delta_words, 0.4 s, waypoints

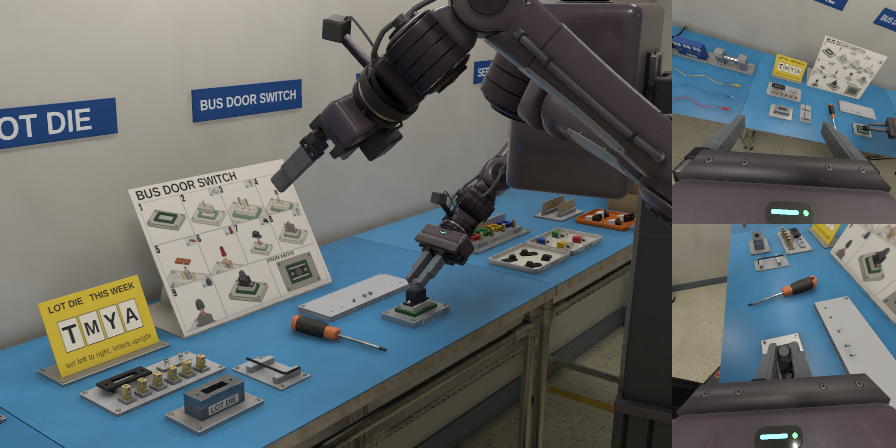R 162 533 1543, -61 61 -50, -64 -1 76, 19. L -24 181 939, -55 64 54, 59 -16 79, 110. Base. Camera 1510, 0 26 97, 100 0 0

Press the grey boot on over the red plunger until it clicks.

R right 3 down 21 near 1 tipaway 1 tipright 2 close 10 L left 1 away 1 tipaway 0 B500500500
